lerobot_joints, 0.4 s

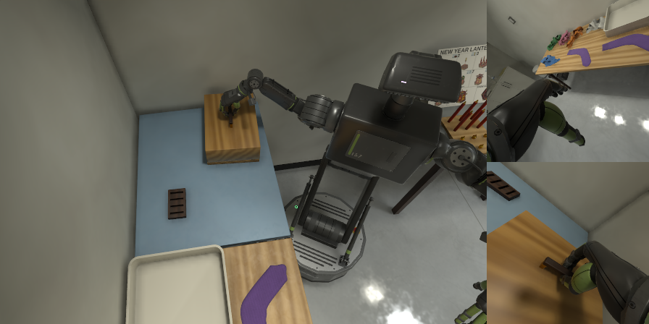R joints -39 4 102 119 54 -85 -13, -55 -600 154, 0 -4 -100, 47 -88 4, 9, tips 15 32 123, 21 56 124, 7 56 124, -10 43 56, -22 42 51. L joints 47 69 -16 117 77 -91 18, 433 340 343, 0 1 -100, -96 29 1, 96, tips 15 12 123, 21 -106 124, 4 -106 125, -13 -107 122, -28 -104 102. Torso joints 462. Base. Camera 800 -146 1236, -50 -22 -84, -41 91 0
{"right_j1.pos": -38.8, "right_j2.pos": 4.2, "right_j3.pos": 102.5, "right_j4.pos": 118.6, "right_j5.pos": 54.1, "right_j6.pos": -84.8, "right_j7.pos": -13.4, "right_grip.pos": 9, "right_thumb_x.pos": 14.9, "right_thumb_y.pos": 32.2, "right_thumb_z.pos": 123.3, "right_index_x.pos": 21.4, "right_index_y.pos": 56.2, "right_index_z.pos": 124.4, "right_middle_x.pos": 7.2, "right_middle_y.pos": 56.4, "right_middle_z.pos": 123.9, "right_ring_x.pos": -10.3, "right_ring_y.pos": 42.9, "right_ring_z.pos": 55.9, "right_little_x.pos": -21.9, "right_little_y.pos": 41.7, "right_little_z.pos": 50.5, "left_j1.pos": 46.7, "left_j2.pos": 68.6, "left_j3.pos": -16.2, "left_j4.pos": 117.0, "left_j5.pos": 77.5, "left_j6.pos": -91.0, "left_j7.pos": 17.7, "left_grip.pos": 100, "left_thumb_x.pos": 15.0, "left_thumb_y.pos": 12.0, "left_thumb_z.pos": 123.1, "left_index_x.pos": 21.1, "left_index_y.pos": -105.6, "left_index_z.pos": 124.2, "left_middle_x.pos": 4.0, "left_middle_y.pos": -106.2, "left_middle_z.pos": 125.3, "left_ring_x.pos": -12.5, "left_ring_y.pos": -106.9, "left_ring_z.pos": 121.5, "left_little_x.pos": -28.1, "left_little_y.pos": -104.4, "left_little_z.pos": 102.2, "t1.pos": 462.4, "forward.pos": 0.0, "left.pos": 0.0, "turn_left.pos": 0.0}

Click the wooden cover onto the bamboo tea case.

{"right_j1.pos": -39.2, "right_j2.pos": 4.2, "right_j3.pos": 102.9, "right_j4.pos": 119.1, "right_j5.pos": 55.0, "right_j6.pos": -85.6, "right_j7.pos": -12.7, "right_grip.pos": 0, "right_thumb_x.pos": 19.9, "right_thumb_y.pos": 73.7, "right_thumb_z.pos": 100.5, "right_index_x.pos": 19.5, "right_index_y.pos": 34.8, "right_index_z.pos": 114.1, "right_middle_x.pos": 4.3, "right_middle_y.pos": 36.5, "right_middle_z.pos": 113.0, "right_ring_x.pos": -10.3, "right_ring_y.pos": 43.0, "right_ring_z.pos": 55.9, "right_little_x.pos": -21.5, "right_little_y.pos": 41.3, "right_little_z.pos": 50.9, "left_j1.pos": 46.3, "left_j2.pos": 68.9, "left_j3.pos": -15.9, "left_j4.pos": 116.8, "left_j5.pos": 77.7, "left_j6.pos": -90.7, "left_j7.pos": 17.4, "left_grip.pos": 100, "left_thumb_x.pos": 15.0, "left_thumb_y.pos": 11.9, "left_thumb_z.pos": 123.1, "left_index_x.pos": 21.1, "left_index_y.pos": -105.6, "left_index_z.pos": 124.2, "left_middle_x.pos": 3.9, "left_middle_y.pos": -106.2, "left_middle_z.pos": 125.3, "left_ring_x.pos": -12.6, "left_ring_y.pos": -106.9, "left_ring_z.pos": 121.5, "left_little_x.pos": -28.2, "left_little_y.pos": -104.4, "left_little_z.pos": 102.2, "t1.pos": 462.0, "forward.pos": 0.0, "left.pos": 0.0, "turn_left.pos": 0.0}
